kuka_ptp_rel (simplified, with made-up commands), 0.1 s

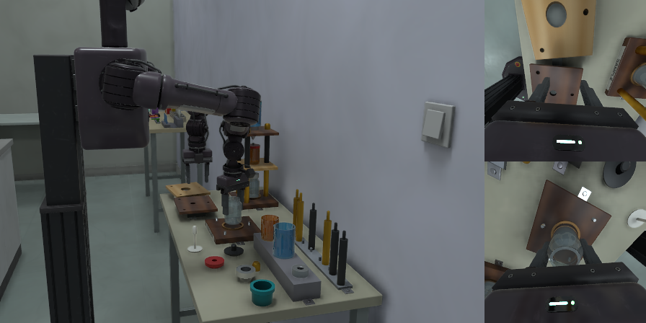R joints 80 1 -107 81 -71 -7 50, 414 56 85, 0 0 -100, -86 -51 0, 58. L joints 96 79 -123 119 -65 -12 38, 342 346 112, 0 0 -100, 100 1 0, 61. Torso joints 760. Base. Camera 56 -1367 602, 26 94 -23, 97 -26 1

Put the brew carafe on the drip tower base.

R: PTP_REL {A1 -0.16, A2 -0.06, A3 -0.10, A4 -0.12, A5 0.13, A6 -0.10, A7 -0.05}
R: GRIP(54.0)
